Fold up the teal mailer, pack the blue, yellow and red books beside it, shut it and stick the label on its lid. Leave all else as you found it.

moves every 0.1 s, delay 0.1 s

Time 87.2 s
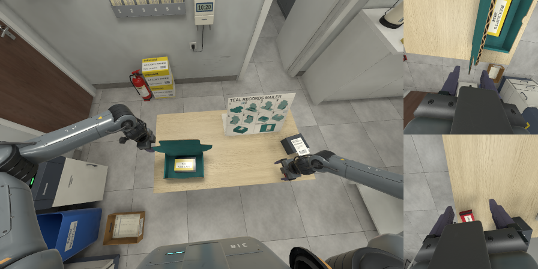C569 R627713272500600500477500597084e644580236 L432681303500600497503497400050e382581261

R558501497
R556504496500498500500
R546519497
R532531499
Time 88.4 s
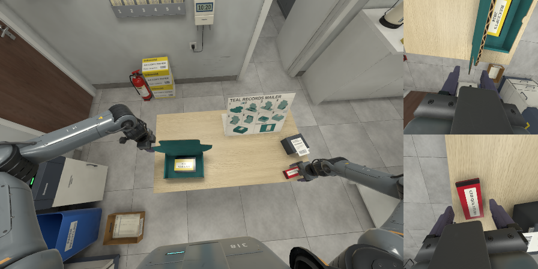C569 R652734272499600500470500596084e638594245 L431681303500600497503497400050e382581261

R501514500
R500504501
hold
R500500499500500500460
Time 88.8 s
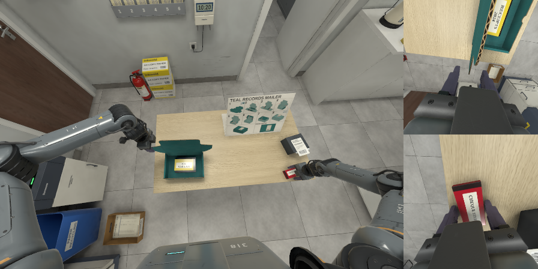C569 R652737272499600500471500596058e636598246 L432681303500600497503497400050e382581261

R500500499500500500460
R500500500500500500460
R500500500500500500490
R500500500500500500490
R500500500500500500490
R500496500
R499477500
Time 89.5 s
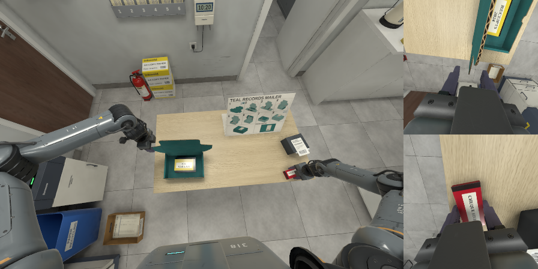C569 R652737272499600500471500596054e636597246 L431681303500600497503497400050e382581261

R498456500
R493447500
R486451499
R488471500
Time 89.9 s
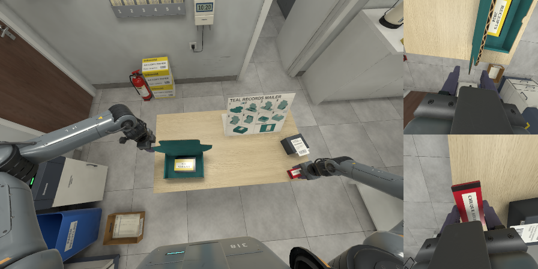C569 R649716272500600500471500596054e645581235 L432681303500600497503497400050e382581261

R496491500
hold
hold
R476499501500501500500
